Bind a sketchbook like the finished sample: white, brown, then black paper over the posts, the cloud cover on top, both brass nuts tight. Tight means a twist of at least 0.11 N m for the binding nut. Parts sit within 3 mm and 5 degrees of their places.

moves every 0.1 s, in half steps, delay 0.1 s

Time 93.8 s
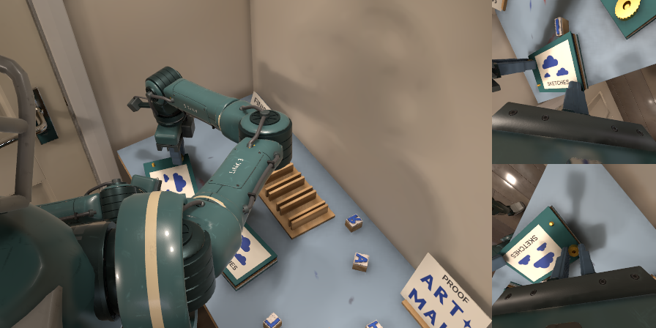C551 R451743453500600500524500597019e501671400 L444743419513582556477558422000e363704377

R500502502500624500500
R500502502500624500500
R500502502500624500500
R500502502500624500500
R500502502500624500500
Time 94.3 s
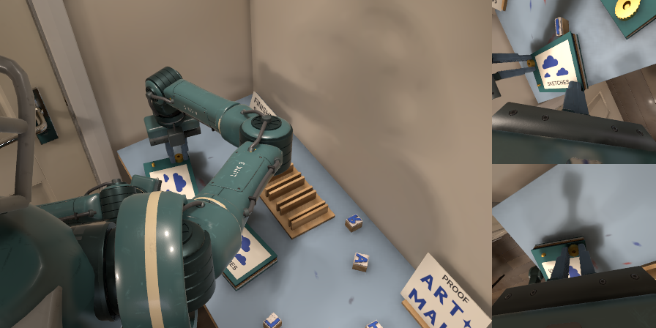C551 R451743453500600500598500521019e501674399 L444743419513582556477558422000e363704377

R500504502500624500500
R500504502500624500500
R500504502500624500500
R502504500500624500500
R502504500500624500500e502504498
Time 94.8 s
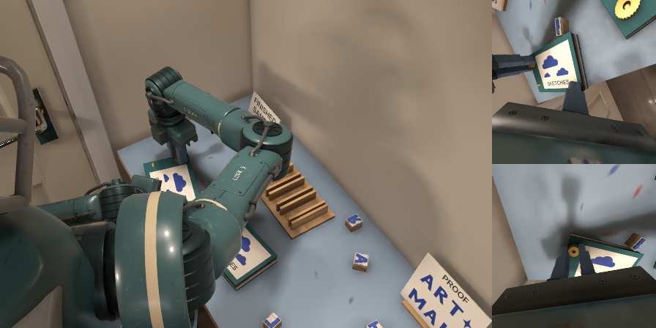C551 R451743453500600500562500421019e501676398 L444743419513582556477558422000e363704377

R502504500498626500500
R502504500498624500500
R502504500500616500500
R502504500500574500500
R502504500498530500500
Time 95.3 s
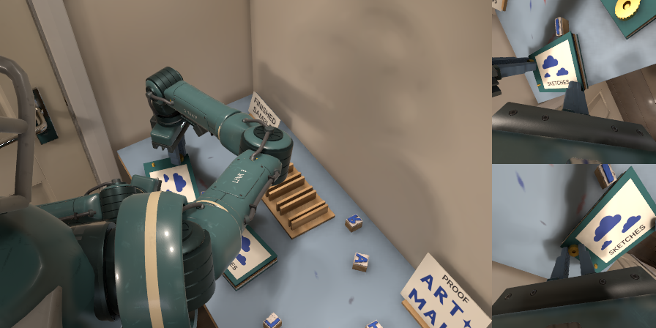C551 R451743454500600501457500410019e500678398 L444743419513582556477558422000e363704377

hold
hold
R502504500500498498510
R502504500500498498508
hold
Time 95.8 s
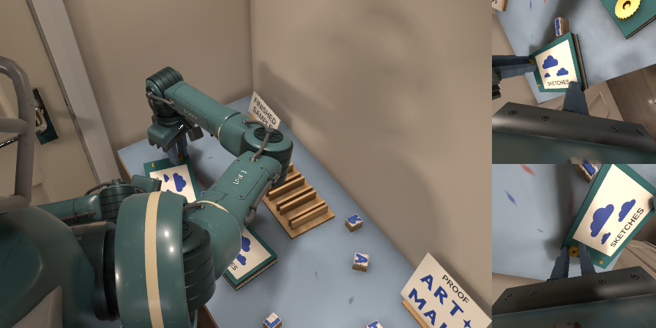C551 R451743454500600500446500416024e500679397 L444743419513582556477558422000e363704377

hold
R498500500498492502500
R498500500500450502500
R500498502500404500500
R500498502500382500500
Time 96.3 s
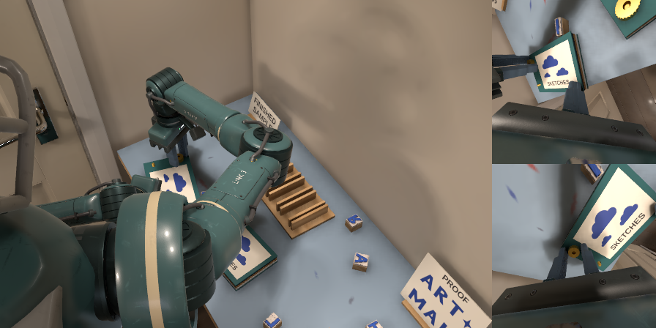C551 R451743453500600500458500409027e500679398 L444743419513582556477558422000e363704377

R500500500500378500500
R500502500500376500500
R500500500500376500500
R500500500500376500500
R500502500500376500500
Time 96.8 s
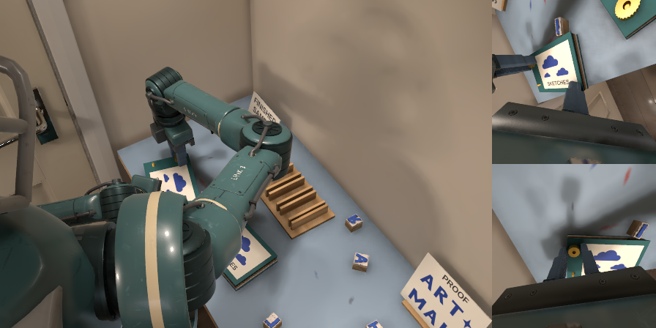C551 R451743454500600500562500421027e500676399 L444743419513582556477558422000e363704377

R500500502500376502500
R500500502500376500500
R500500500500376500500
R500502500500376500500
R500500502500376500500
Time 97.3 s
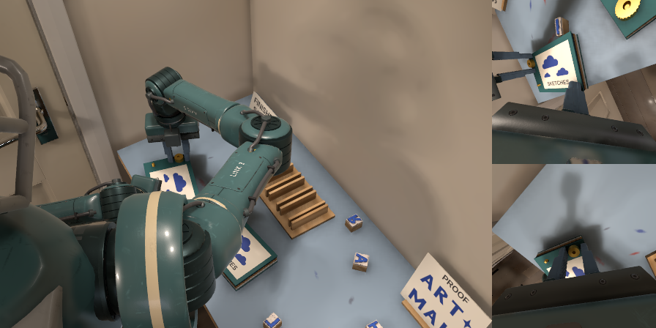C551 R451743453500600500598500522027e501673399 L444743419513582556477558422000e363704377

R500500502500376500500
R500500500500376500500
R500500500498376500500
R500500500498376500500
R500500500500376500500
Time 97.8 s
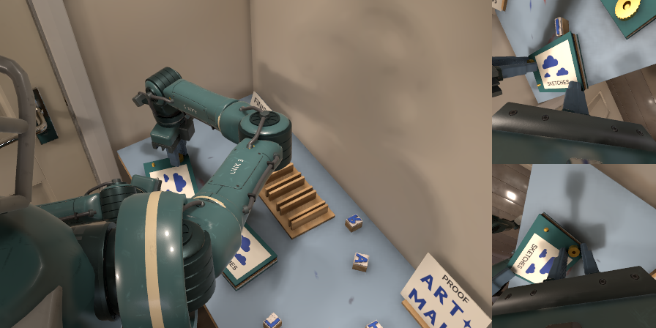C551 R451743453500600500523500597027e501672400 L444743419513582556477558422000e363704377

R500500500500376502500
R500502500500376502500
R500502500500376500500
R500500502500376500500
R500500502500376500500
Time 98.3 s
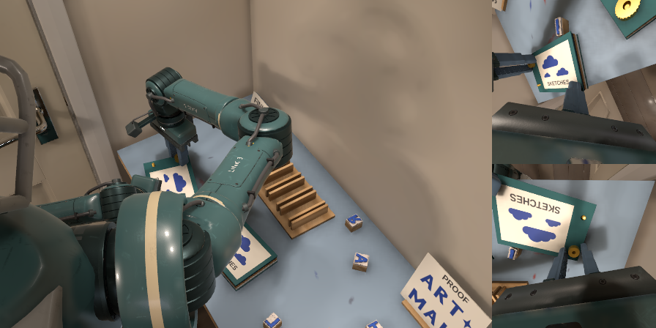C551 R451743453500600500422500563027e501670400 L444743419513582556477558422000e363704377

R500500500500376500500
R500500500500376500500
R500500502500384500483
R500502500500426500500
R500502500500472500500
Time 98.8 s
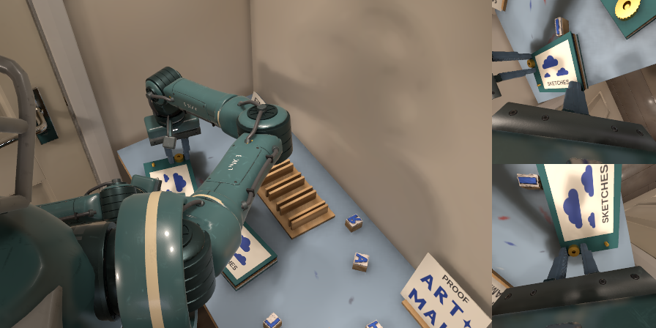C551 R451743454500600500409500459021e501669401 L444743419513582556477558422000e363704377

hold
R500500500500508500500
R500502500500550500500
R500502500500594500500
R500502500500618500500
